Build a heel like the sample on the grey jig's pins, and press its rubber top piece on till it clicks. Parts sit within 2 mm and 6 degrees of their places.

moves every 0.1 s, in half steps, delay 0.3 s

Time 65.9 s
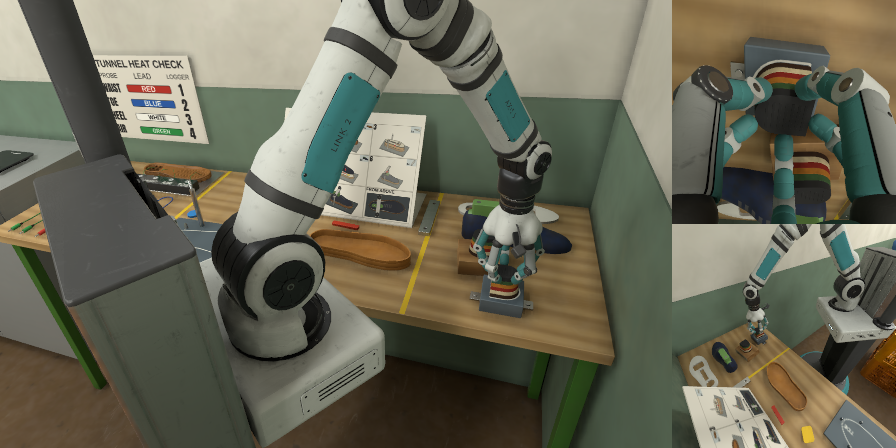C533 R576653426500600500461500592044t500471646i528490647m518525647r482524646l469490647e517517387

R479420484513500479500t500490500i510497500m506507499r494508500l491498500
R470434479515500474500t500489500i511497500m507508500r493509500l489497500
R459444471518500471500t500489500i511497500m507509500r493510500l489497500
R448452465518500473500t500492500r495507500l493498500
R448464465513500482500l497499500
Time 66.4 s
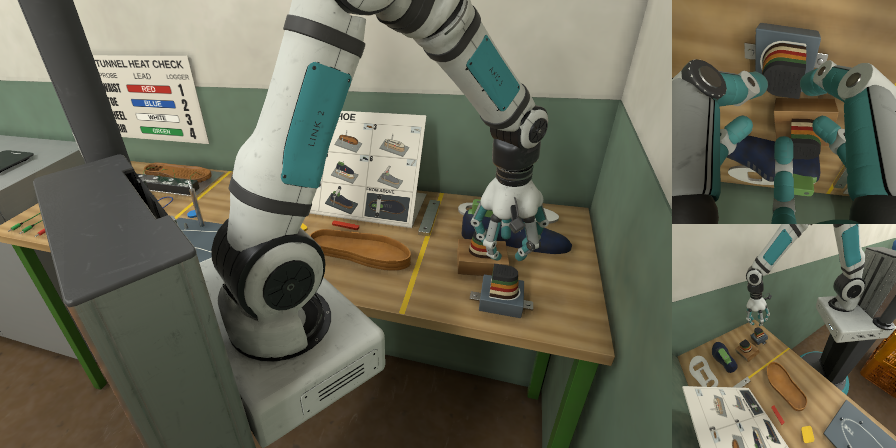C533 R574635425509599506461498592057t500463646i535488647m521530647r478529646l463488647e502507378

R457476470507500493500r499501500
R478488483503500497500
hold
R501500499
hold
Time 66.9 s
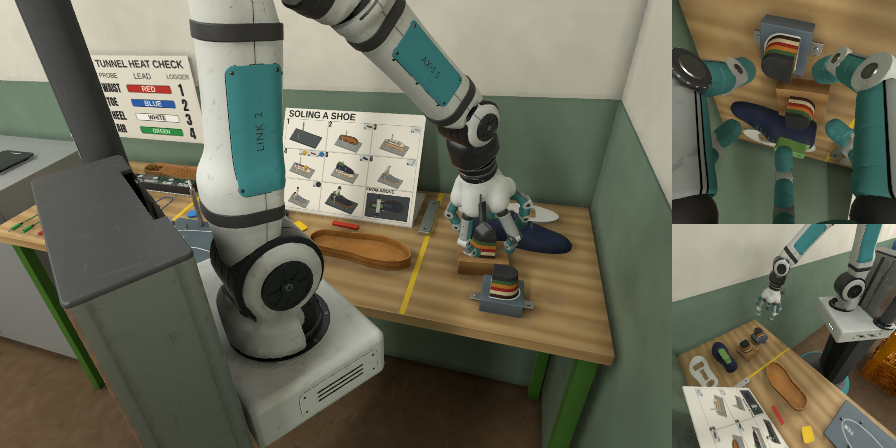C533 R562624417529594519460494591080t500452646i545485647m528538647r472539646l454485647e478501363

hold
hold
hold
hold
hold
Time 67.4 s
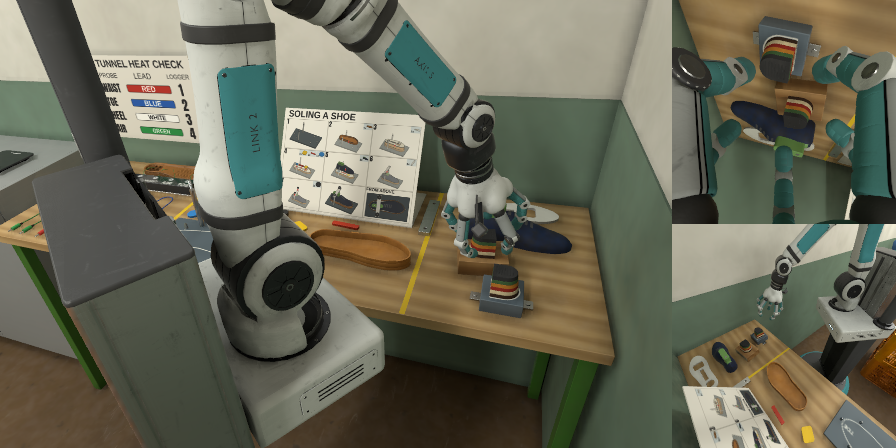C533 R562623417529594519460494591080t500452646i546485647m528538647r472539646l454485647e477501362

hold
hold
hold
hold
hold
